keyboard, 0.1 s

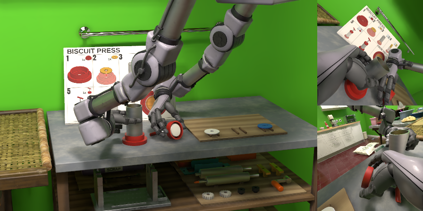R 45 552 1702, 50 70 -51, -70 -1 -71, 77, tips 15 1 124, 25 92 125, 5 94 125, -11 40 66, -27 38 59. L -92 506 1679, 82 17 55, 55 0 -83, 47, tips 15 -14 125, 23 -75 126, 5 -76 125, -12 -43 56, -28 -40 51. Base. Camera 1349, 0 27 96, 100 1 0

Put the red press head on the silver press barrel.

R> a1 w1 x17 thumb 0 3 0 index 0 -3 0 middle 0 -4 0 L> x14
